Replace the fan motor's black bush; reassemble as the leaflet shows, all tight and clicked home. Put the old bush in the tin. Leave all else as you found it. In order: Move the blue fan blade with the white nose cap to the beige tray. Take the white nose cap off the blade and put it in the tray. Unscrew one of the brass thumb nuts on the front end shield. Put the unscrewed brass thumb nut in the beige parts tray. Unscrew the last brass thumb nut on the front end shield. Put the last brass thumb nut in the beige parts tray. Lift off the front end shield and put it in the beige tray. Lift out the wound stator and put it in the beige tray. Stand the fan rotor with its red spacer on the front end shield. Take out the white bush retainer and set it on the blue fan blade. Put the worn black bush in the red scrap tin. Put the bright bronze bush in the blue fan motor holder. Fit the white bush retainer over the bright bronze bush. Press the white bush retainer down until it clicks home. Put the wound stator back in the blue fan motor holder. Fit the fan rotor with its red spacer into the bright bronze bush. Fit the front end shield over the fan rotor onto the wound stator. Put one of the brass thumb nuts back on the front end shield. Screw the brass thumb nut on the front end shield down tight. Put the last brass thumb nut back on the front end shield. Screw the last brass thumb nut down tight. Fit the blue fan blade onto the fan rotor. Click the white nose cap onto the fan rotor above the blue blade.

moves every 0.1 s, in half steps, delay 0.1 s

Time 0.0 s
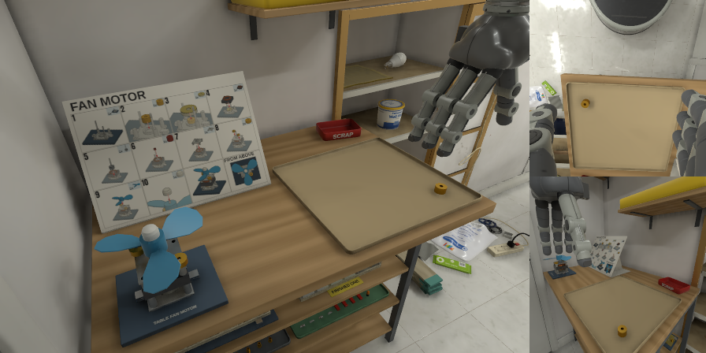C533 R587565382500600500408500460152t500408676i530590678m500590678r470590678e608421320

hold
R500500498
R503500494 B502500500
R504500490 B505500500
R506500487 B508500500
R506500485 B510500500
R509500479 B511500500
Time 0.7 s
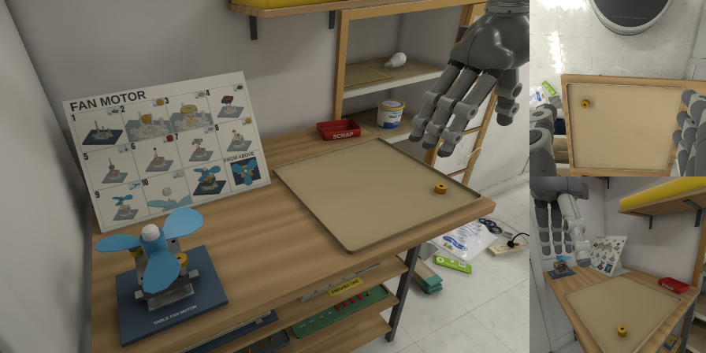C533 R587565381500600500408500460152t500408676i530590678m500590678r470590678e607419321

R510500475 B513500500
R512500476 B514500501
R512500476 B515500501
R513500472 B515500500
R512500474 B515500500
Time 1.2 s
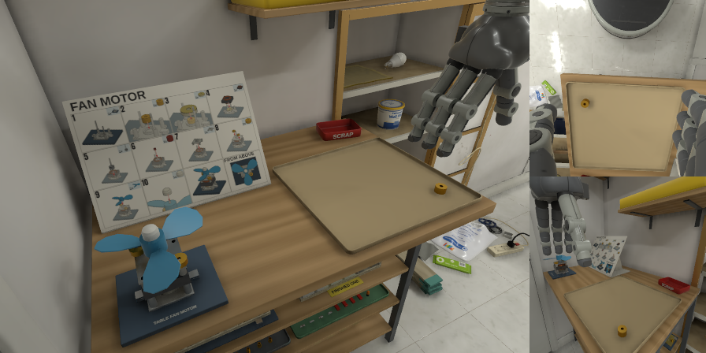C533 R587565381500600500409500460152t500408676i530590678m500590678r470590678e605417324

R512500476 B514500500
R512500476 B513500500
R510498477 B513500500
R509498479 B511500501
R506500485 B509500501
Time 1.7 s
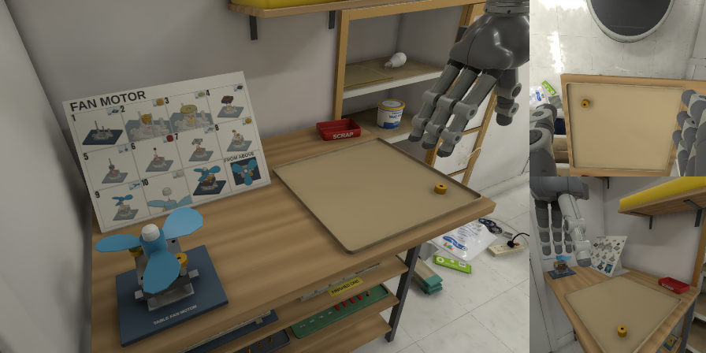C533 R587564382500600500409500460152t500408676i530590678m500590678r470590678e604415327

R506500487 B507500500
R503500492 B504500500
hold
hold
hold
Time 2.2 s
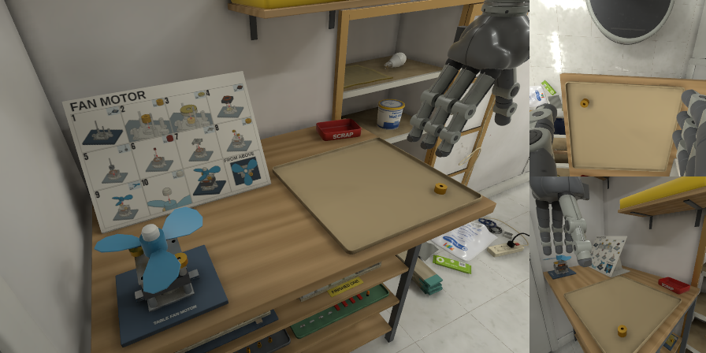C533 R586565381500600500409500459152t500408676i530590678m500590678r470590678e603414328

Ri500504498r500504498
Ri500515493r500515493
Ri500522489r500522489
Ri500523487r500523487
Ri500518488r500518488
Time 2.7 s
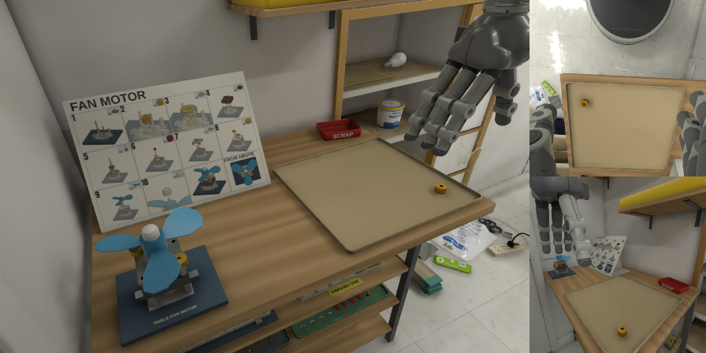C533 R586565381500600500409500459152t500408676i530603673m500590678r470603673e603414328

Ri500511491r500511491
Ri500508493r500508493
Ri500505496r500505496
Rt500503500i500506494m500498500r500506494
R496496499500502500500t500511500m500489500
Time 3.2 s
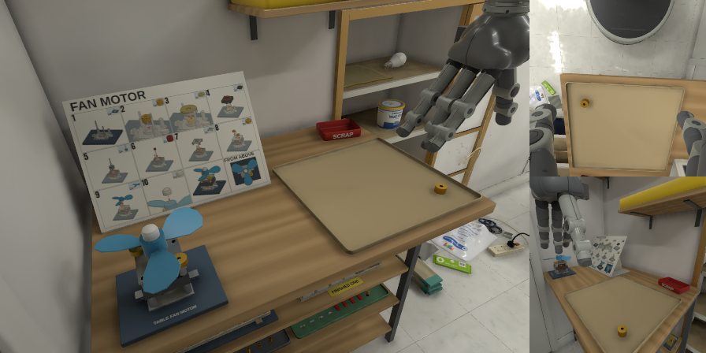C533 R586565381500600500409500459152t500407676i530621661m500590678r470621661e603414328

R488490496500506500500t500512500i500503497m500488500r500503497
R473486492500512500500t500511499m500489499
R454486486500520500500t500509499m500490499
R434488483500526500500t500507500m500489500
R418488481500532502500t500506500m500488500
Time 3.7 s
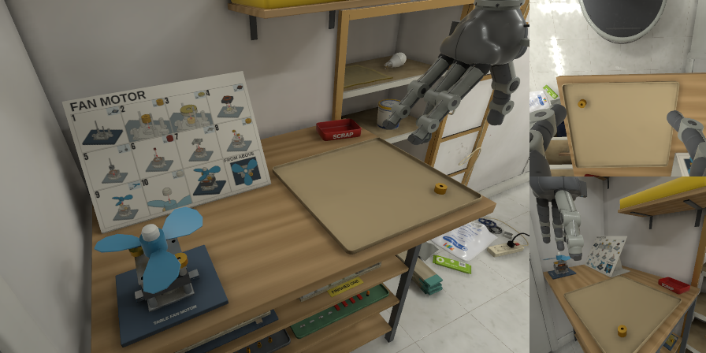C533 R579562379500600500404500471127t500422676i530625656m500573678r470625656e599413324

R408490477500536502500t500506500m500488500
R407494475500536502500t500507500m500488500
R405496475500536502500t500508500m500488500
R404496477500536502500t500508500m500488500
R407498475500536502500t500509500m500495500
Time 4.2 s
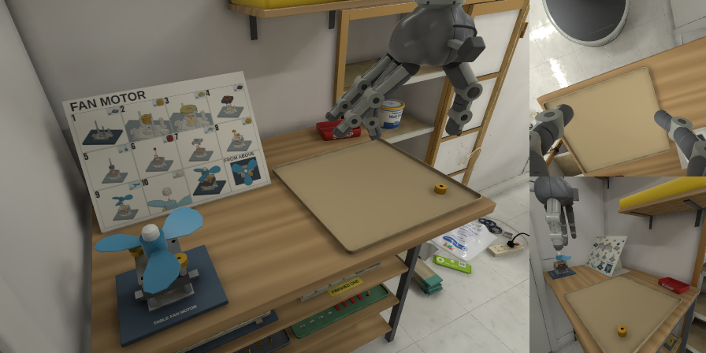C533 R553560373499600500400499505101t500431676i530625657m500556678r470625657e588414322

R405498475500538502500t500509500m500495500
R405500475500538502500t500510500
R406500477500536502500t500510500
R406500477500536502500t500501500m500497500
R404502477502536502500t500508500i500496504m500482498r500496504
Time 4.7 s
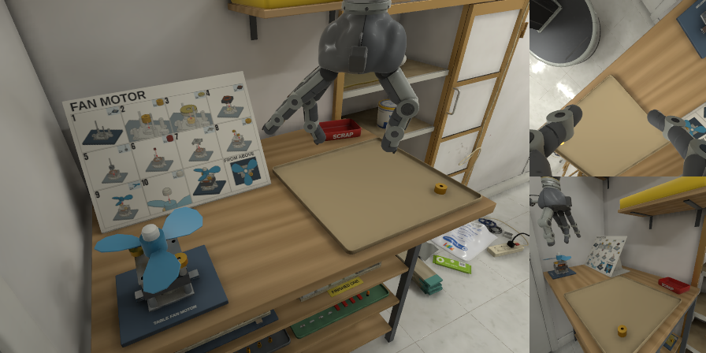C533 R527560367499600501409499541082t500444676i530625657m500549678r470625657e575418320

R407504475502536502500t500502500i500500501m500499500r500500501
R407502475502536502500t500504499m500503500
R407502475502536502500t500503500m500509501
R405504475502536502500i500501499r500501499
R405506475500536502500m500502500
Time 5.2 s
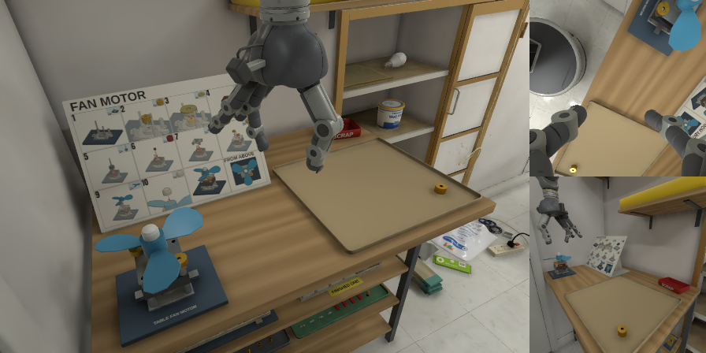C533 R500560360499600502429498570077t500448676i530624658m500548678r470624658e559426316

R405506475500536502500e441536474
R406506477502536502500
R407506475502536502500i500502498r500502498
R409510475502536502500
R410512478502534502500
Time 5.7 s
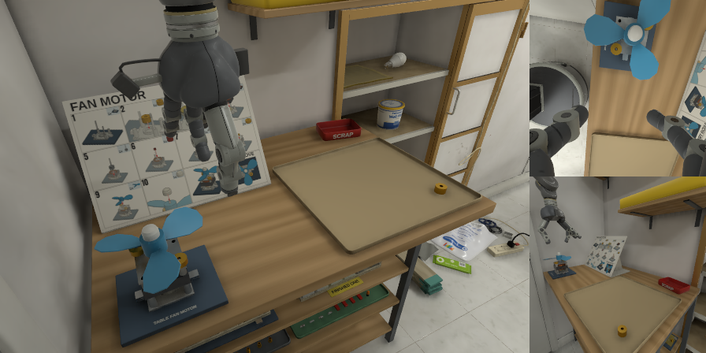C533 R474562353499600503458497591076t500449676i530623658m500549678r470623658e542438310

R418512479502532502500
R430512481502528502500
R445512487502522502500
R459514491502516502500
R473514494502510502500
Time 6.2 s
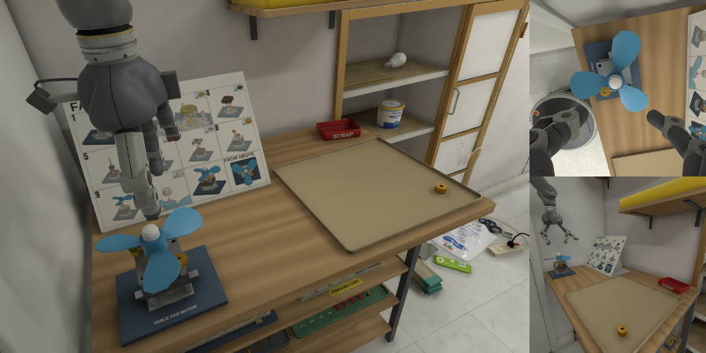C533 R454566349500600504484496599076t500449676i530623659m500549678r470623659e531451306

R486510496500506502500
R496506499500504500500
hold
R500500500
hold
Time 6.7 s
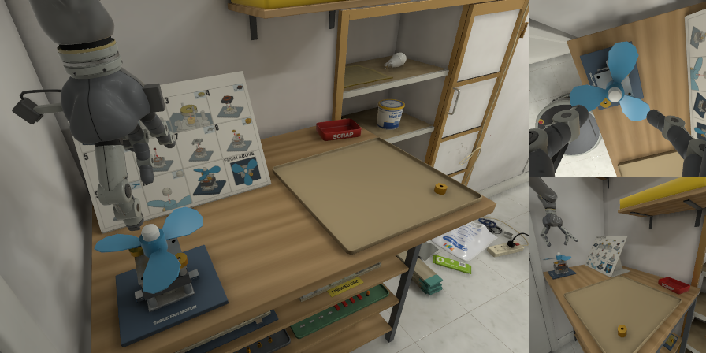C533 R451568348500600504489496599076t500449676i530623659m500549678r470623659e530453306

Rt500502500i500502498m500497500r500502498
R500506500t500505500m500495500
R500514500
R498528498t500505500m500495500
R498538498t500505500m500495500
R498546498t500505500m500495500
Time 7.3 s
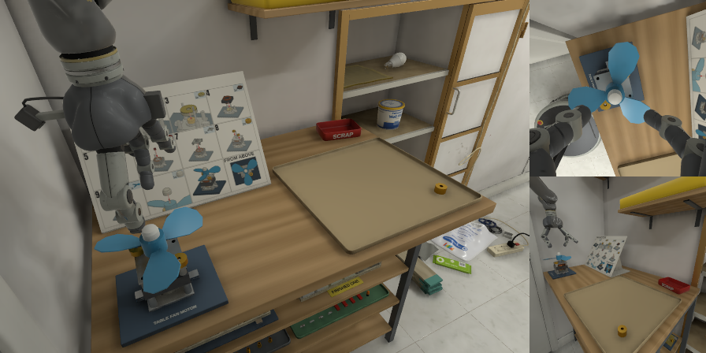C533 R451572348500600504489496599067t500454676i530622659m500544678r470622659e528456306

R498548498500500502500t500505500m500495500
R500550498t500506500m500495500
R500544500t500506500m500495500
R500534500t500506500m500495500
R498522500t500506500m500495500
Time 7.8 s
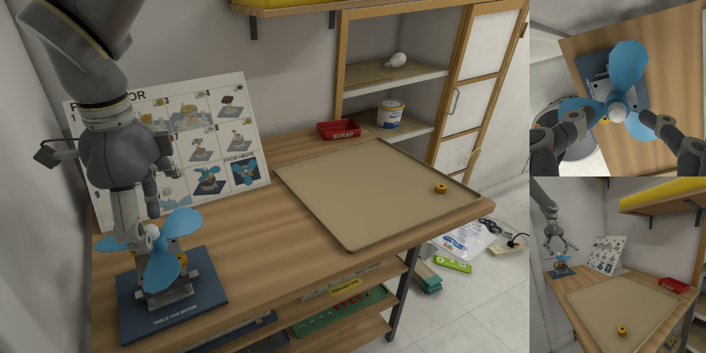C533 R451585347500600504489496599052t500461676i530622659m500537678r470622659e525463308

R500512500t500506499m500495500
R500504500t500506499m500495500
Rt500506500m500495500
Rt500505500m500495500
Rt500505500m500495500
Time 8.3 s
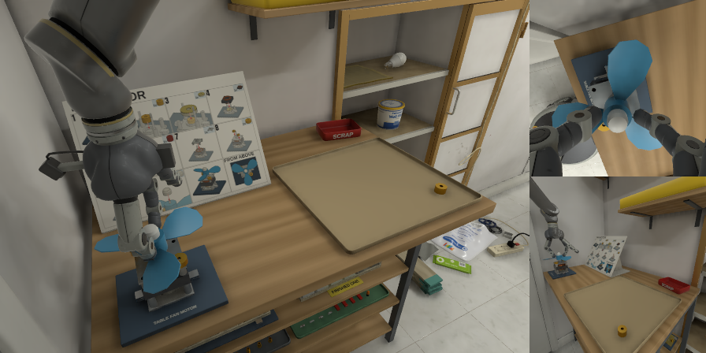C533 R451588347499600504489496599038t500469676i530622659m500530678r470622659e525464308

Rt500505500m500495500
Rt500504499m500494498
Rt500516494i500499500m500475490r500499500
Rt500528488i500496503m500458479r500496503
Rt500533485i500493506m500452474r500493506
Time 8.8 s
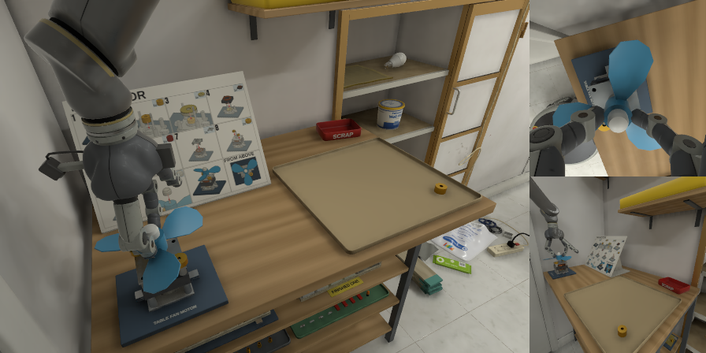C533 R451588347499600504489496599031t500472676i530620661m500526678r470620661e525464308

Ri500494505r500494505
Rt500532485i500495503m500452474r500495503
R500496500i500495503r500495503
R500494500i500497502r500497502
R500490500
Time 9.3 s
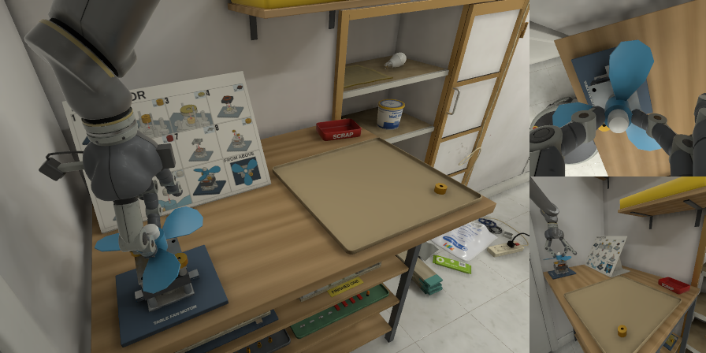C533 R451588347500600504489496599029t500473675i530605672m500526677r470605672e525464308

R502490500
R502490500
R500494500
R500496500
R500494500
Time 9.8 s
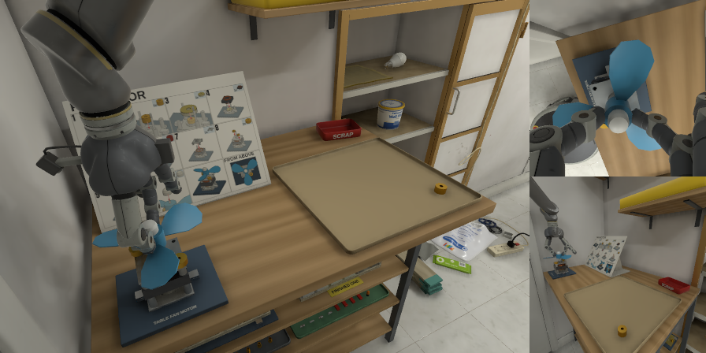C533 R451586347499600504489496599029t500473675i530606672m500526677r470606672e525463307

R502492500
R502494500
R500494500
R500494500
hold
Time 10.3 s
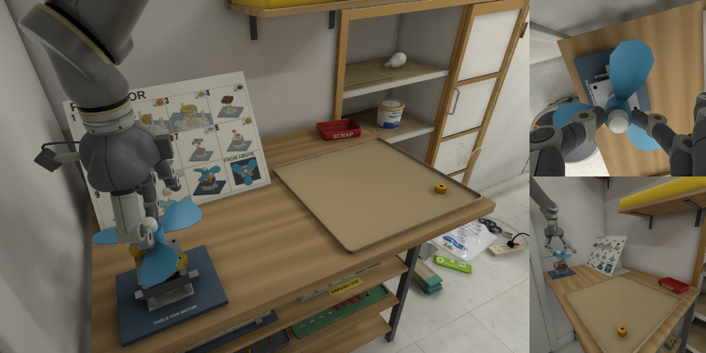C533 R451584347499600504489496599029t500473675i530606672m500526677r470606672e526462307

hold
hold
R500492500
R500486500
R502474500
R502466500
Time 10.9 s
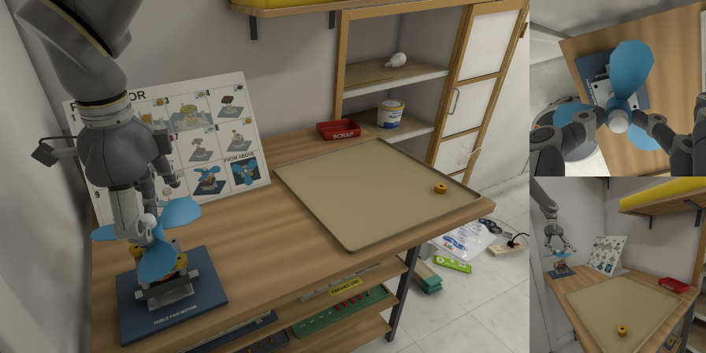C533 R451581347499600504489496599029t500473675i530606672m500526677r470606672e527460307

R507466505
R518476513500502500500
R536486528
R552496543500504498500
R566506555500506498500
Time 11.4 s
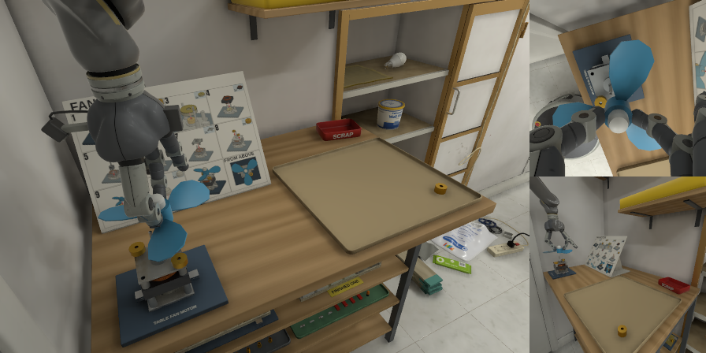C533 R458575353500600505491495599029t500473675i530606672m500526677r470606672e531453309

R577512561
R583514564498504500500
R585516566498506500500
R583518566500506500500
R581520564500506498500
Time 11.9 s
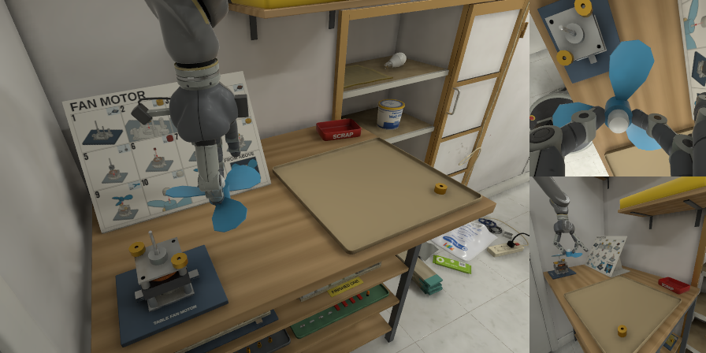C533 R480580371500600504496496600029t500473675i530606672m500526677r470606672e538447319

R581520564500506498500
R583522564500506500500
R583524566500506500500
R581524566500506500500
R581524564500506498500
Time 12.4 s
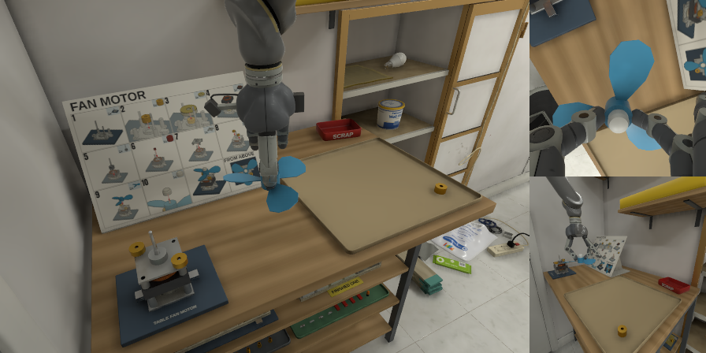C533 R503586388500600504501496600029t500473675i530606672m500526677r470606672e546447332

R581524564500506498500
R583524564500506500500
R581526566
R581526564500506500500
R579528563
